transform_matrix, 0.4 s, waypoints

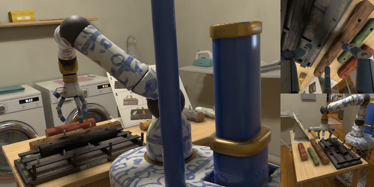R 547 -32 128, -2 0 -100, 95 -31 -2, 88, tips 0 -53 147, 45 26 147, -45 26 147. Base. Camera -459 715 452, 64 -74 -20, -77 -64 -9
matrix: 0.310 0.951 -0.016 0.547 0.951 -0.310 0.000 -0.032 -0.005 -0.015 -1.000 0.128; gripper: 0.088; thumb: 0.000 -0.053 0.147; index: 0.045 0.026 0.147; middle: -0.045 0.026 0.147
base: 0.000 0.000 0.000

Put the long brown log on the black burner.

matrix: 0.309 0.951 -0.006 0.597 0.951 -0.309 0.001 -0.067 -0.001 -0.006 -1.000 0.117; gripper: 0.089; thumb: 0.000 -0.053 0.146; middle: -0.045 0.027 0.147
